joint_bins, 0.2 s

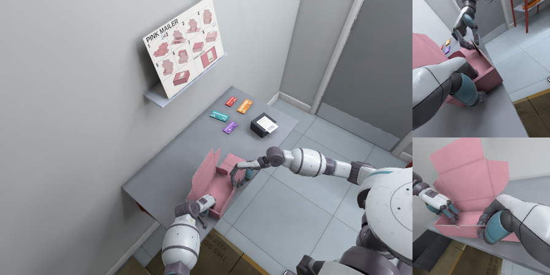R joints 20 39 -24 112 64 -46 33, 589 -94 912, -9 74 -67, 99 13 2, 3, tips 21 49 151, 30 73 153, 6 72 153. L joints 84 46 -98 96 -77 43 132, 625 112 873, 0 1 -100, -8 100 2, 4, tips 22 -47 151, 30 -72 153, 6 -71 153. Torso joints 548. Base. Camera 260 449 2212, 41 -42 -81, -76 -64 -5

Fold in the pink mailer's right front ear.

111 126 134 145 99 131 152 0 127 124 130 128 130 129 128 128 128 128 131 127 134 125 128 132 0 128 128 128 128 128 128 128 128 128 128 128 128 128
